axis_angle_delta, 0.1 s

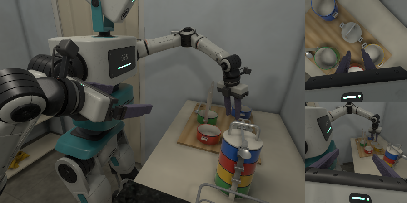R 267 -212 329, 16 93 -33, 95 -23 -18, 128. L 586 244 126, 20 18 -96, 75 -67 3, 40. Base. Camera 484 -606 507, -32 87 -38, 94 35 1

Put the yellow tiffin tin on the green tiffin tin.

right rotation: -0.08 -0.28 -0.96 0.2
left position: -0.4 -1.8 -0.1; rotation: 0.30 -0.17 -0.94 8.5
base: 0.0 0.0 0.0
